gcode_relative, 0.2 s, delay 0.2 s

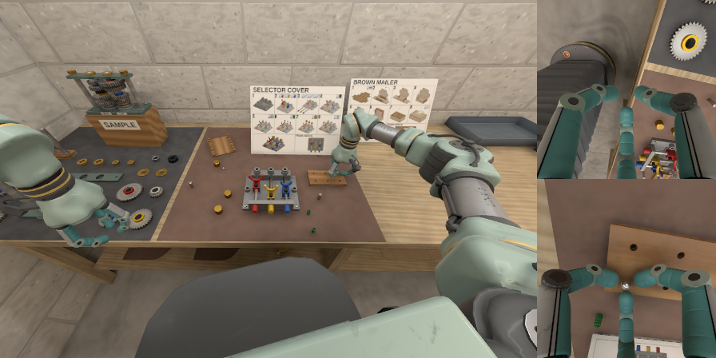R 575 -421 836, 0 0 -100, 54 84 0, 21, tips 0 -19 132, 16 9 132, -17 9 132. L 380 299 991, 0 0 -100, 87 50 0, 23, tips 0 20 147, 17 -10 146, -17 -10 146. Base. Head -12 46. Camera 104 -17 1376, 67 -15 -72, -21 -98 0

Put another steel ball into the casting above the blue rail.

T1 G91 G1 X0.0 Y0.0 Z0.0 A0.0 B0.0 C0.0 S7.7
T1 M100 (thumb) 0.0 2.7 -0.5
T1 M100 (index) -2.3 -1.3 -0.4
T1 M100 (middle) 3.3 -1.3 -0.4
